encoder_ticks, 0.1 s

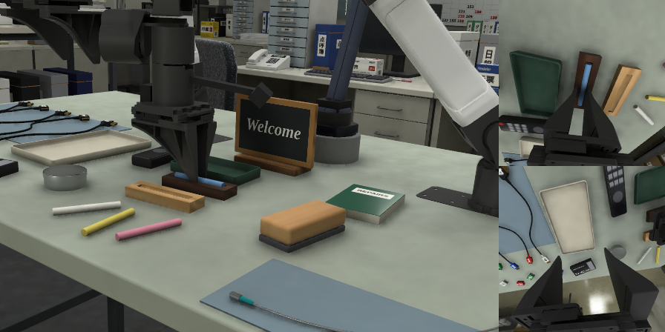R joints 4 6 88 86 89 2, 311 -279 945, 0 1 -100, -4 100 1, 75. L joints 57 42 69 69 90 -26, 298 -28 806, -1 0 -100, 99 13 -1, 16. Camera 826 498 1026, -74 -61 -27, -64 76 4
2093,2117,3052,3024,3064,2067,75,2692,2523,2837,2837,3069,1756,16

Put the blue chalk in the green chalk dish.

2093,2117,3052,3024,3064,2067,75,2691,2523,2837,2836,3069,1755,13
